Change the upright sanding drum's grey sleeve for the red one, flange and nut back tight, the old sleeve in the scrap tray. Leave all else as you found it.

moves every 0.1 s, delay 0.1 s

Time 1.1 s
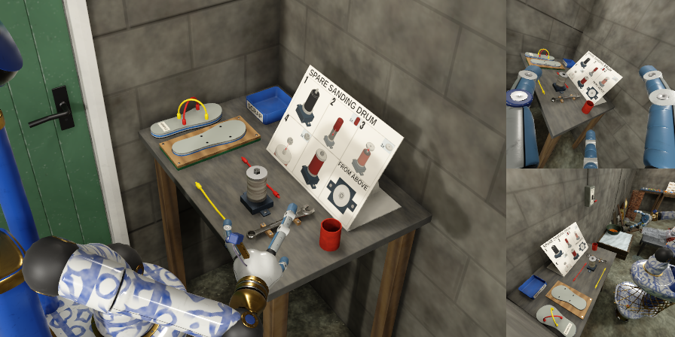C540 R505730476519507598598507481142t500418647i571541647m429541647e418697425

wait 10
B501503499
B503510497
B506520494
B509531492
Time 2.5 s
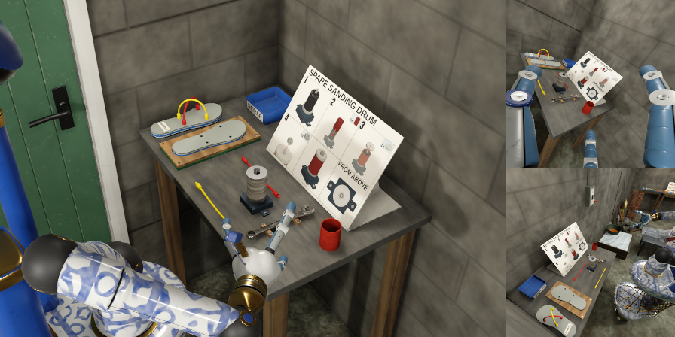C540 R504730478520507598598507480142t500418647i571541647m429541647e417697427

B512540489
B515548487
B517554485
B518560483
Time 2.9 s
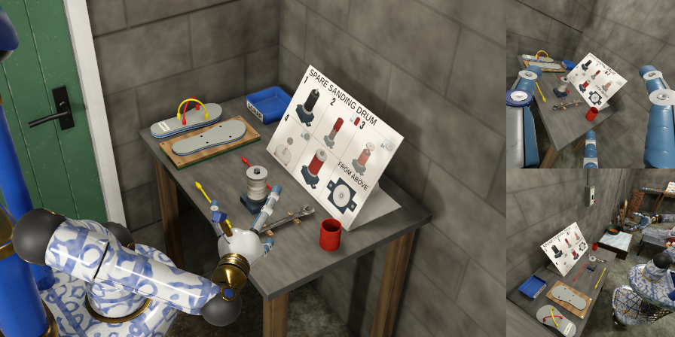C540 R497730492523507597597507477142t500418647i571541647m429541647e409697442

B519563482
B520565482
B520565482
B519563483
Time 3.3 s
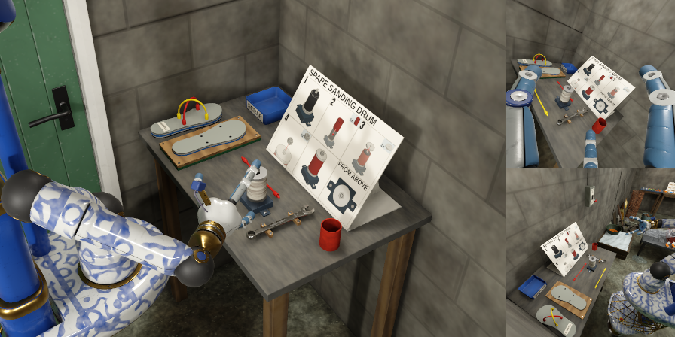C540 R487730513528507596596507472142t500418647i571541647m429541647e397697467

B518558484
B516552485
B514546487
B511538490
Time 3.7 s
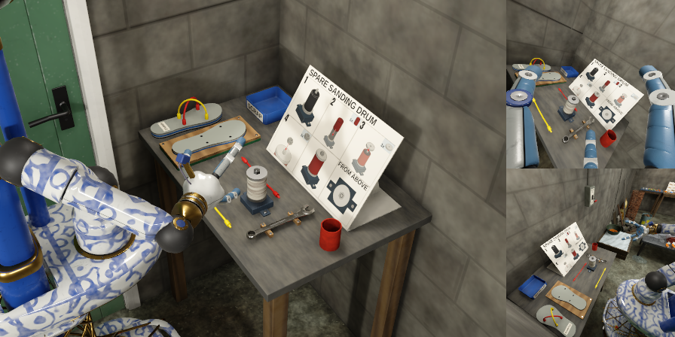C540 R480730533532507594594507467142t500418647i571541647m429541647e387697491

B508527493
B505517495
hold
hold
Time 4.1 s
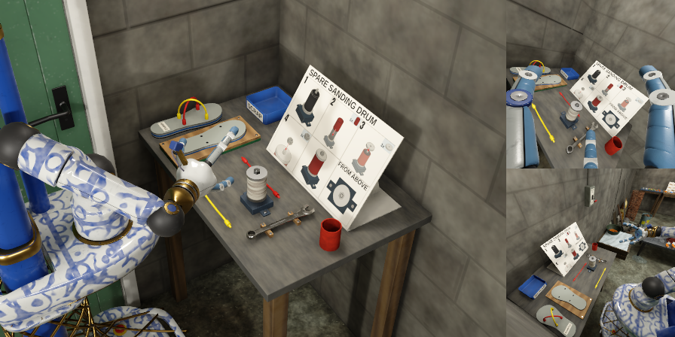C540 R476730541534507594594507465142t500418647i571541647m429541647e382697504

hold
hold
R500500502499500501500
R504504507496501509500t500506500i495497500m505497500
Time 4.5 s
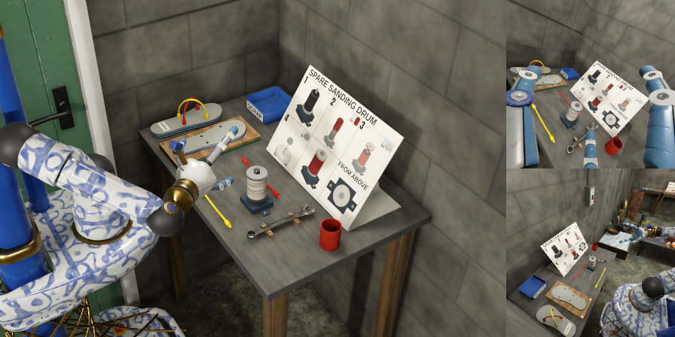C540 R476730541534507594594507465142t500418647i571541647m429541647e382697504

R508509516493502518500t500512500i490494500m510494500
R513514526488505529500t500511500i490494500m510494500
R517517533484509537500t500509499i491495499m509495499
R520518538482514541500t500506500i491495500m509495500
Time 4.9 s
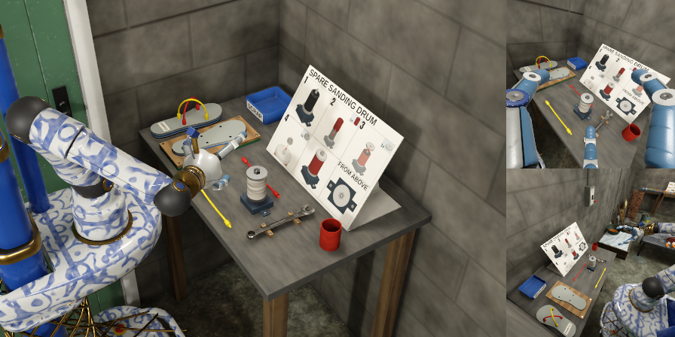C540 R480735548533530590585531458124t500430647i560535647m440535647e387689515

R521521540481518541500t500505500i490495500m510495500
R521524540480522540500t500506500i490494500m510494500e516489549
R521524539479525537500t500507500i490494500m510494500
R521521540478528532500t500508500i490494500m510494500
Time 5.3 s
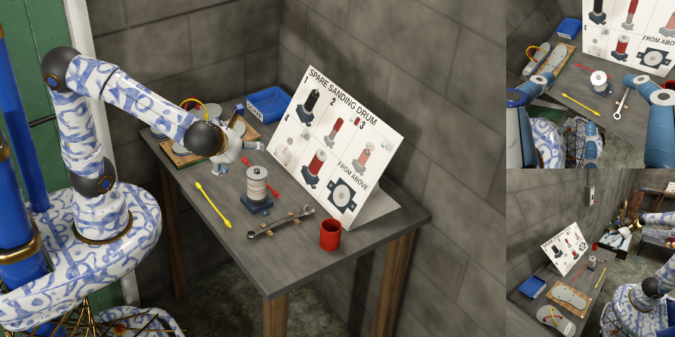C540 R489746564524570567542555428101t500438647i549528647m451528647e399678545

R522521542476531529500t500508500i490494499m510494499
R522522541475534525500t500508500i490494495m510494495
R520524539474535522500t500508500i490494491m510494491
R516526532474534517500t500508500i489494487m511494487
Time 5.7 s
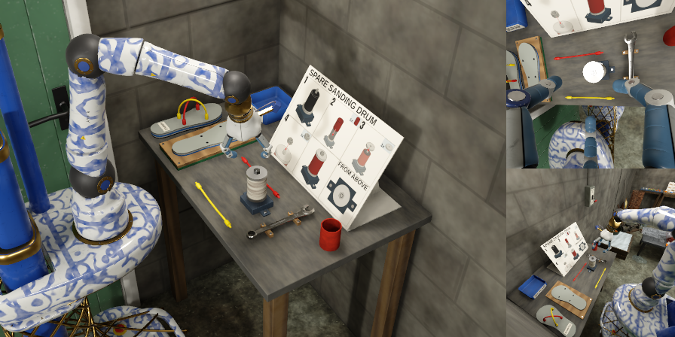C540 R497757580510595529483530406074t500448647i536521644m464521644e410678558

R511528522477529512500t500511496i490495491m510494491e529516554
R505526511485518506500t500512492i490495495m509495495
R501522504494507501500t500512488i492496498m508496498
R500513499t500512490i495497499
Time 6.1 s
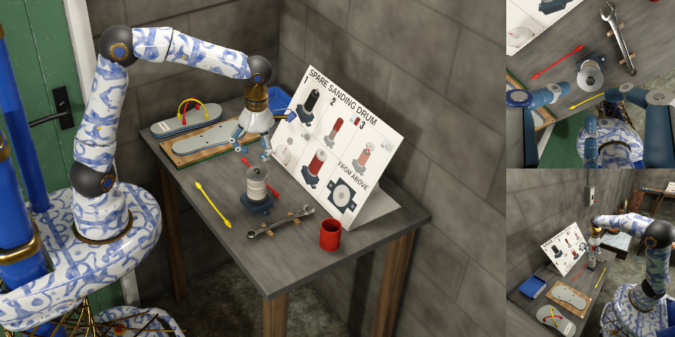C540 R501769587499600500450499414046t500462641i524514633m476514633e423684579

Rt500510494
Rt500507497m501499500
Rt500505499
Rt500500501
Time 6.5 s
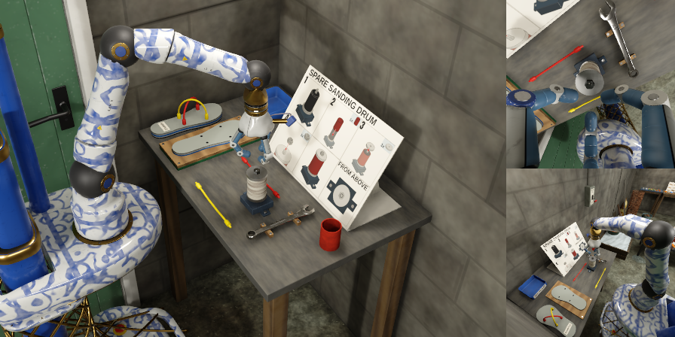C540 R501771587500600500449500414033t500473633i520512633m480512632e423684580

Rt500498501i493496497m506496497
R500504500500501500500t500503499i498499499m502499499
R499512501500503500500t500507497i496497498m504498498
R499521502500504500500t500502499i501501501m499501501
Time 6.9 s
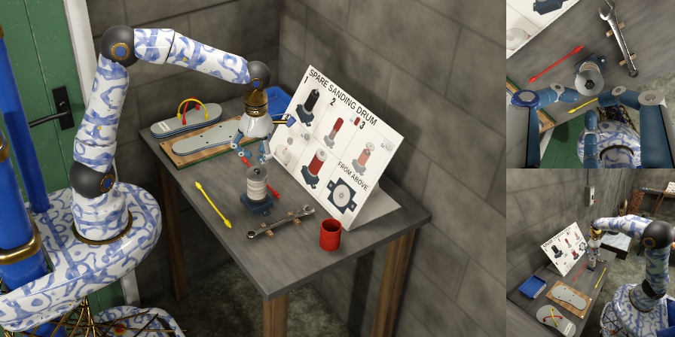C540 R501772587500600500449500414027t500475633i517510631m483510631e423684580

R500527503500505500500t500501501i502501502m498501502
R500527503500505500500t500500501
R500521502501504500500i502501501m498501501
R499516500
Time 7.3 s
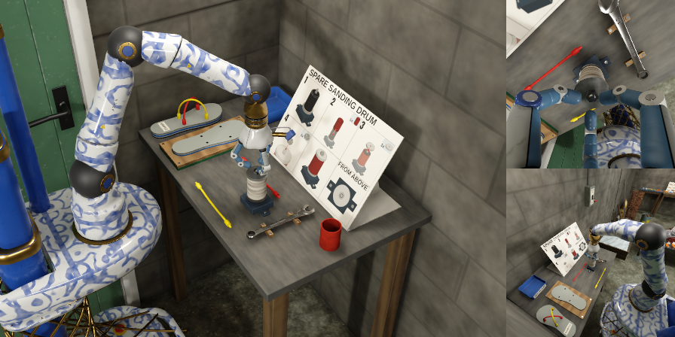C540 R500783588500600500443499418027t500478633i518511633m482511633e426686584

R500513500500501499500
R500509500
hold
R500506500
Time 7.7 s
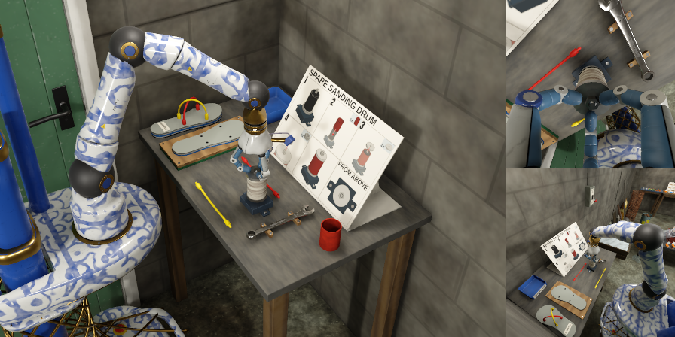C540 R500786588501600500441500419027t500479632i519511631m482511631e427687585

hold
Rt500499502i501500502m499500503
R500504500t500504501i497498501m502498502
R500500500
R500499500t500504501i497498501m503498501
R500499500500499500500t500503501i496498501m504498501
Rt500504500i500501500m504498500
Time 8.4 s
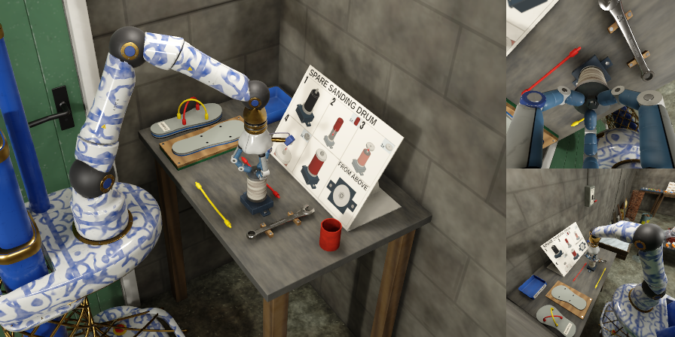C540 R500786588500600500442500419021t500482632i517509632m484509632e427687585

R500500501500500500500t500504500m504498500
R500500501t500504500i501501500m504498500
Rt500504500m504498500
Rt500500499i498498499m502499499
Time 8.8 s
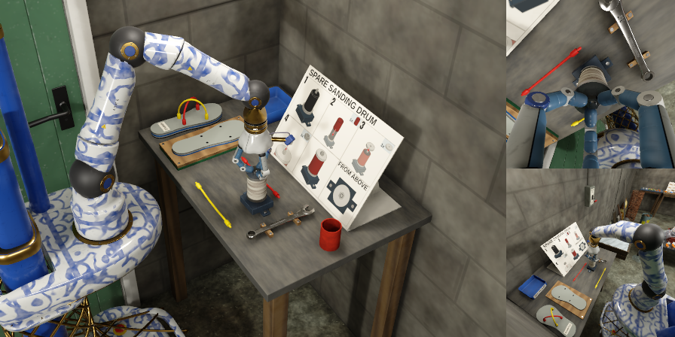C540 R500786588500600500442500419015t500487633i517510633m488507633e427687585

Rt500503497i493496496m505497496
Rt500505496i490494494m507495494
Rt500508495i488493492m510494492
Rt500508494i488493492m511493491
R500499499500496500500
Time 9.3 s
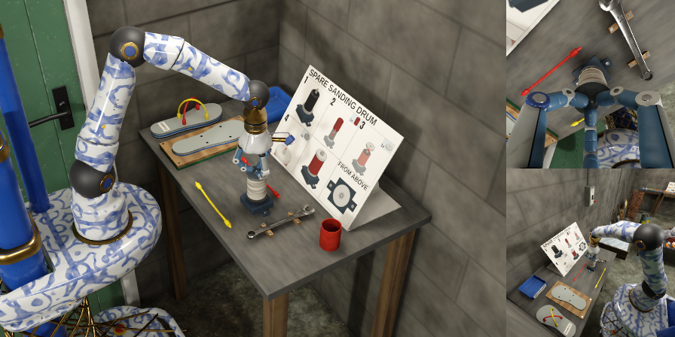C540 R500786588500600500442500419012t500488632i515509632m489506632e427687585

R500499499500490500500t500508494i488493491m512493491
R501499499500480500500t500510493i487492490m514493489
R501499498500468500500t500511492i486491489m515493488
R501499498500457500500m516493487
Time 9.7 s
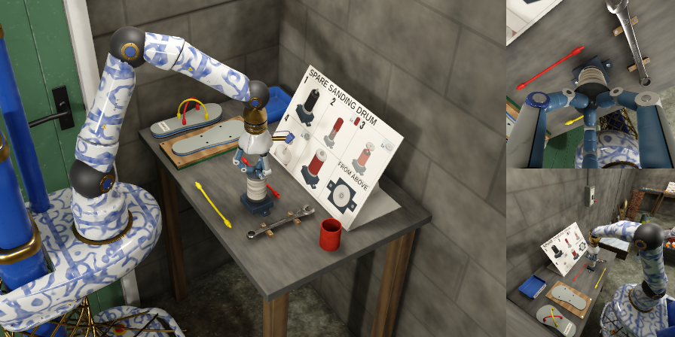C540 R501786588500600500455500411012t500488632i514509632m488505632e427687584

R501499498499450500500i486490489
R502499498499446500500m517493487
R502499499500443500500
R502499499500443500500
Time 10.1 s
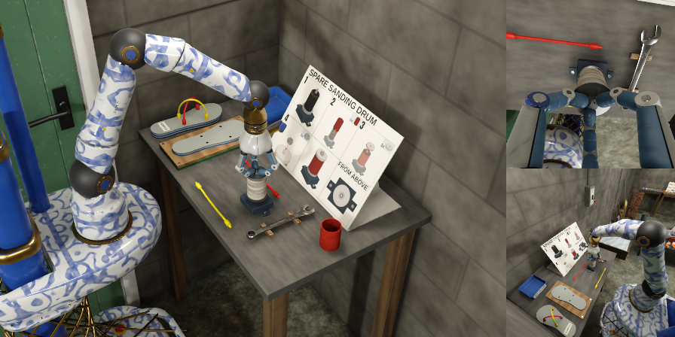C540 R500786587500600500522500403012t500488632i514509632m488505632e428686580

R502499500500443500500
R502499500500443500500
R502499500500443500500
R502499501500443500500
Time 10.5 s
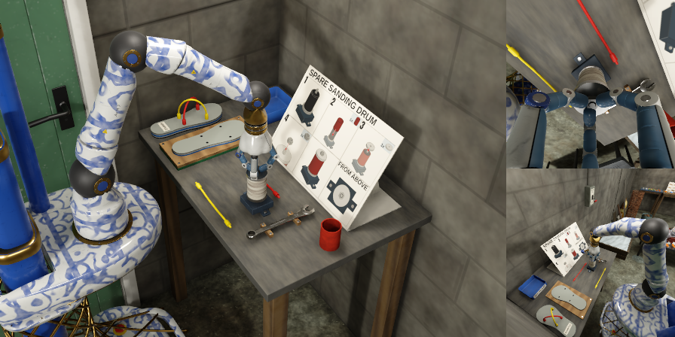C540 R500786587499600500587501450012t500488632i514509632m488505632e429685576

R502499501499444500500
R501499502500444499500
R501499502500443500500
R501499502500443500500
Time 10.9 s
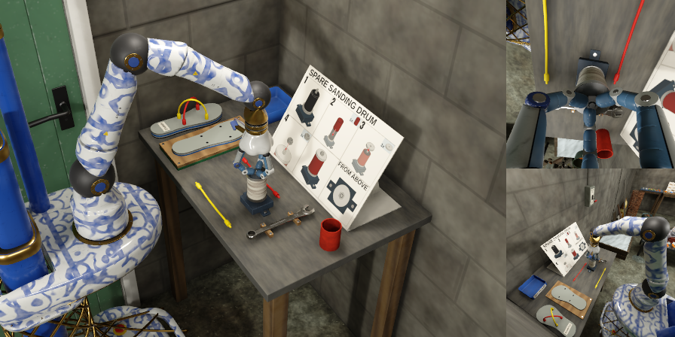C540 R501786587500600500596500529012t500488632i514509632m488505632e430685572

R500499502499443500500
R500499502499442500500
R499499502499443500500
R499499502500444500500i487489489m517493486
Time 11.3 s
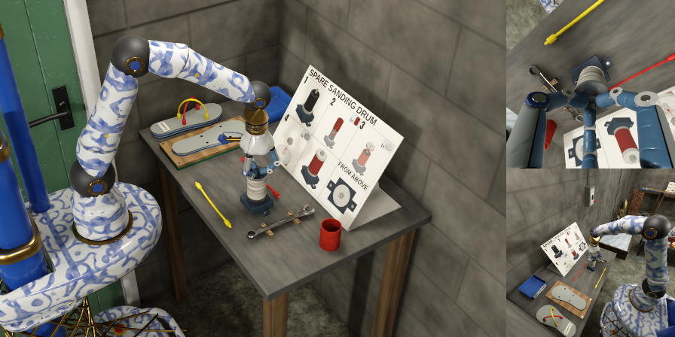C540 R501786587500600500543500590012t500488632i514509632m488505632e431685569

R498500502500443500500
R498500501500443500500
R498499501499443500500
R498499500499443500500
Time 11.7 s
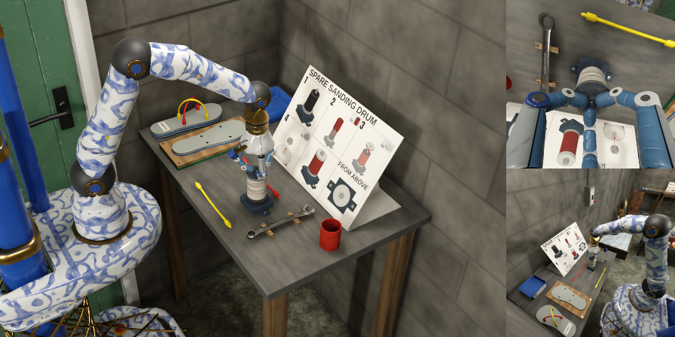C540 R501785587500600500464500593012t500487632i514509632m488505632e432685567

R498500500499443500500
R498500499500452500500
R498500499500467500500
R498500499500482500500
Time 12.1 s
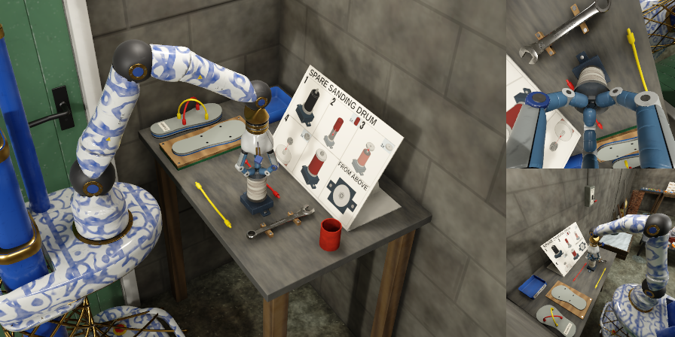C540 R501785587500600500409500541012t500487632i514509632m488505632e433685564

hold
hold
R498500498500500500500
hold
hold
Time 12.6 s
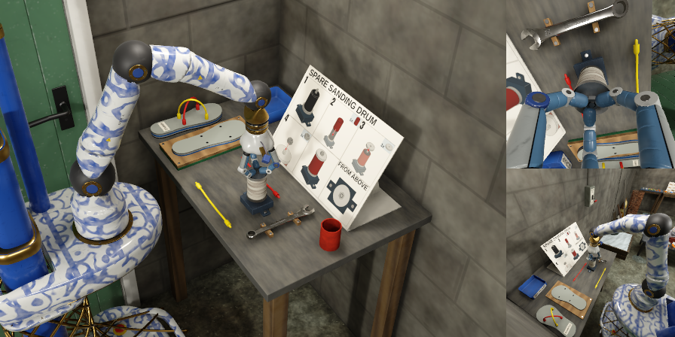C540 R501785588500600500403500526012t500487632i514508632m488505632e433685563

R500499500
Rt500512491i488489489m518494486
hold
hold
R500500500
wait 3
R499500499t500508494i491492493m513496491
R498500498500502500500t500503498i497497498m504499497
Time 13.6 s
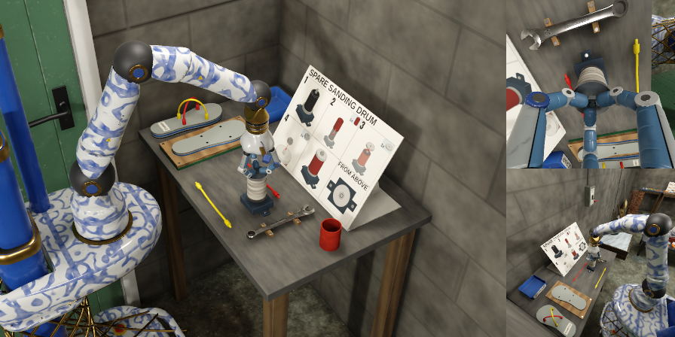C540 R501785588500600500403500526012t500487632i514509632m489505632e433685564

R498500498500507500500t500499500i501500500m499500500
R498500499500514500500t500499500i501501500m499501500
R499500499500526500500t500498500i502501500m499501500
R499500499500538500500t500498500i502502500m499501500
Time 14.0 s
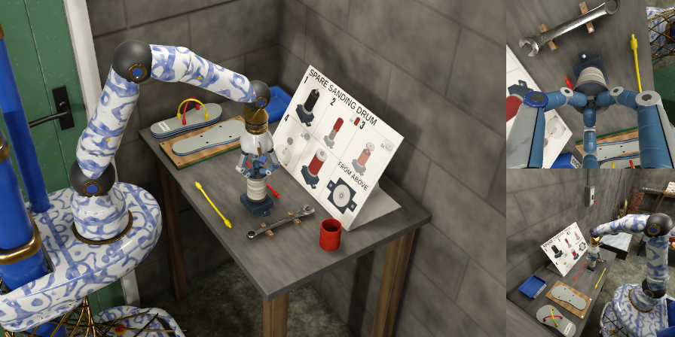C540 R501785587500600500408500540016t500485633i515509632m487506632e433685564

R500499499500547500500t500495500i505503500m495503500
R500499500500551500500t500494500i503502501m495503500
R500500500501553500500i501500501m495504500
R500500500501553500500t500499500m498502500
